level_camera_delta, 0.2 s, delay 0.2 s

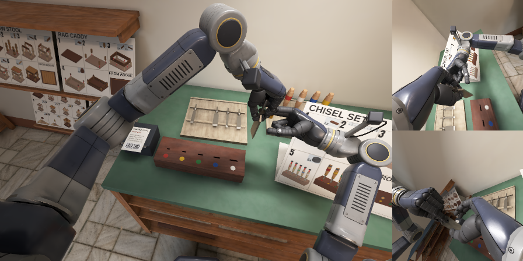R 191 365 336, -99 1 -11, -11 1 99, 34, tips 15 22 124, 23 71 125, 6 71 125, -10 43 57, -22 41 52. L 159 337 333, 0 100 -3, -99 0 -12, 0, tips 15 -40 124, 18 -54 126, 6 -44 63, -10 -41 57, -22 -41 51. Base. Camera 649, 0 76 65, 100 0 0

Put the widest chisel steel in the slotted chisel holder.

R577491503484524479501t500499500i501500500m500500500r500498508l501499506 L485516505501475500500t501488496i501511496m500499499r500498499l500500500 B500500500
